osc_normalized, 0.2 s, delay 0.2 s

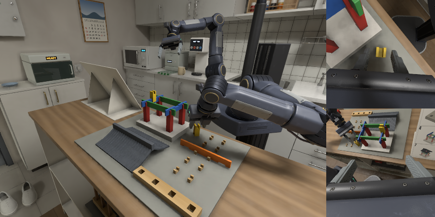R 411 -108 1202, 29 70 -66, 83 -53 -19, 110. L 360 277 943, -4 -53 -85, -100 6 1, 46. Base. Camera 610 846 1269, -16 -91 -38, -99 17 1

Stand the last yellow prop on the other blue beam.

[0.000, 0.000, 0.000, 0.000, 0.000, 0.000, -1.00, 0.000, -0.011, -0.010, 0.000, 0.000, 0.000, 0.16, 0.000, 0.000, 0.000]
